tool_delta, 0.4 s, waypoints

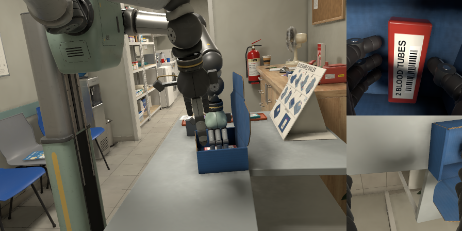R 49 190 721, 9 96 26, 2 -26 97, 126, tips 0 -75 145, 23 73 147, 0 74 146, -23 74 147. L 126 373 1016, 1 100 0, 4 0 100, 55, tips 0 38 145, 23 -35 146, 0 -35 146, -23 -37 146. Base. Camera 393, -2 22 97, 99 10 0

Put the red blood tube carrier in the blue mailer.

R499500500t500500500i500500500m500499500r500499500 L504500442499500500474t500481496i500509500m500510499r500510499 B500500500
